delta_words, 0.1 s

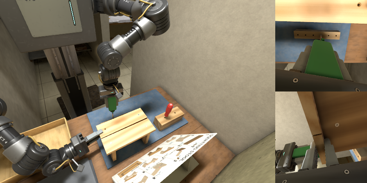R -128 579 313, 78 0 63, 1 100 0, 16. L -91 522 453, 0 100 -2, -94 0 -33, 42. Base. Camera 723, 6 68 73, 100 -9 0

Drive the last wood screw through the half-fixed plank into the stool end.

R right 1 down 1 tipaway 0 close 15 L right 1 up 1 near 1 tipaway 0 close 10 B500500500
